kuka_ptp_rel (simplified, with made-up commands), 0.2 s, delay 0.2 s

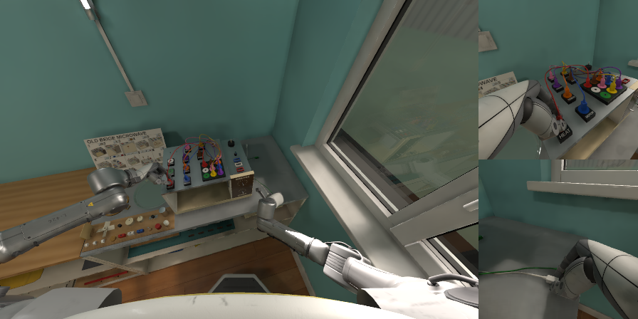R joints 16 16 -57 67 -26 -68 151, 590 -182 776, 47 18 -86, 35 -94 0, 2, tips 16 37 135, 17 64 135, 7 47 80, -10 43 71. L joints 6 70 -38 121 35 -30 68, 529 317 1038, 4 -47 -88, -100 0 -5, 0, tips 17 -41 134, 17 -62 135, 7 -48 68, -11 -46 60. Torso joints 940. Base. Head 0 49. Camera 129 0 1636, 66 0 -75, 0 -100 0

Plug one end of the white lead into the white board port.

R: PTP_REL {A1 -0.02, A2 0.02, A3 0.00, A4 0.06, A5 -0.01, A6 -0.03, A7 -0.01}
R: GRIP(0.1)
R: SET_thumb({thumb_x 0.8, thumb_y 12.3, thumb_z -4.7})
R: SET_index({index_x 2.4, index_y -11.9, index_z -4.7})
R: SET_middle({middle_x 0.1, middle_y 0.0, middle_z -4.2})
R: SET_ring({ring_x 0.0, ring_y 0.0, ring_z -3.1})
L: PTP_REL {A1 0.47, A2 0.63, A3 0.14, A4 0.47, A5 0.68, A6 -0.30, A7 0.18}
L: GRIP(0.1)
